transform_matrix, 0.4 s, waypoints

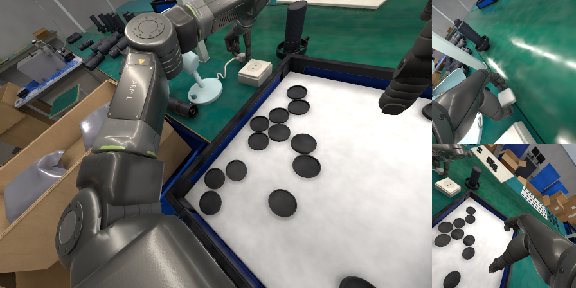R 435 39 278, 0 0 -100, 100 0 0, 96, tips 15 -12 123, 21 106 124, 4 106 125, -13 107 122, -28 104 102. L 724 464 37, -5 -1 -100, -26 -97 2, 46, tips 15 -16 124, 24 -77 125, 6 -77 125, -10 -40 66, -22 -39 60. Camera 255 61 374, 22 53 -82, 64 -71 -29
right matrix: 0.002 1.000 -0.002 0.435 1.000 -0.002 -0.001 0.039 -0.001 -0.002 -1.000 0.278; gripper: 0.096; thumb: 0.015 -0.012 0.123; index: 0.021 0.106 0.124; middle: 0.004 0.106 0.125; ring: -0.013 0.107 0.122; little: -0.028 0.104 0.102
left matrix: 0.965 -0.259 -0.053 0.724 -0.259 -0.966 -0.008 0.464 -0.049 0.022 -0.999 0.037; gripper: 0.046; thumb: 0.015 -0.016 0.124; index: 0.024 -0.077 0.125; middle: 0.006 -0.077 0.125; ring: -0.010 -0.040 0.066; little: -0.022 -0.039 0.060

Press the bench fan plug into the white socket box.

right matrix: 0.000 1.000 -0.001 0.435 1.000 0.000 -0.002 0.038 -0.002 -0.001 -1.000 0.278
left matrix: 0.956 -0.285 -0.065 0.726 -0.286 -0.958 -0.001 0.464 -0.062 0.019 -0.998 0.038; gripper: 0.044; thumb: 0.015 -0.018 0.124; middle: 0.006 -0.076 0.125; little: -0.021 -0.039 0.060
